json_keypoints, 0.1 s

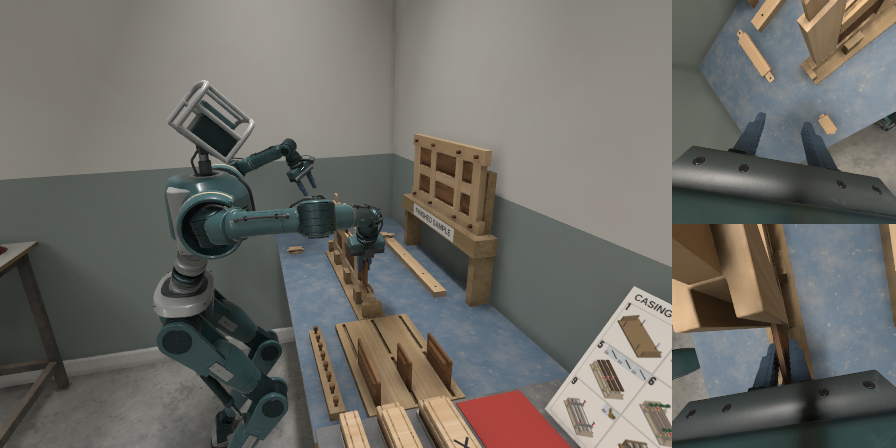R 494 -124 141, 1 32 -95, 100 -2 0, 15. L 407 399 288, 41 10 -91, -74 -55 -39, 50. Base. Camera 164 -1221 692, 20 92 -33, 97 -23 -3
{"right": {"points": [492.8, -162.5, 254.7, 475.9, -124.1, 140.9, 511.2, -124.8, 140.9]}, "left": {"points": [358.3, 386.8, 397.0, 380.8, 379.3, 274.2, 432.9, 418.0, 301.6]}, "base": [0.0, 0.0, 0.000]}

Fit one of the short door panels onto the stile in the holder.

{"right": {"points": [492.6, -161.9, 245.1, 483.7, -123.6, 131.2, 503.7, -124.0, 131.3]}, "left": {"points": [358.3, 386.8, 397.1, 380.8, 379.3, 274.3, 433.0, 418.0, 301.7]}}
